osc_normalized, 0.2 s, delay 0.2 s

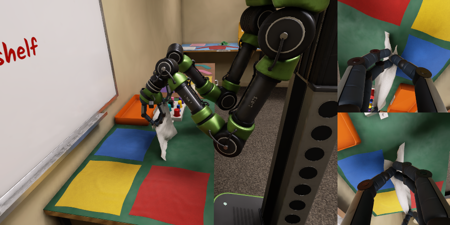R 499 -83 208, 0 0 -100, -98 18 0, 0, tips 0 -4 146, 12 6 147, -12 8 148. L 497 114 191, 0 0 -100, 98 21 0, 0, tips 0 4 145, 12 -14 145, -12 -8 147. Base. Camera 252 822 614, 22 -86 -46, -98 -21 -6

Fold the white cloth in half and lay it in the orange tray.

[0.010, 0.002, 0.063, 0.001, 0.000, -0.012, 1.00, 0.000, 0.000, 0.000, 0.000, 0.000, 0.000, 0.000, 0.000, 0.000, 0.007, 0.002, 0.064, 0.000, 0.000, 0.000, 0.99, 0.000, 0.000, 0.000, 0.000, 0.000, 0.000, 0.000, 0.000, 0.000, 0.000, 0.000, 0.000]
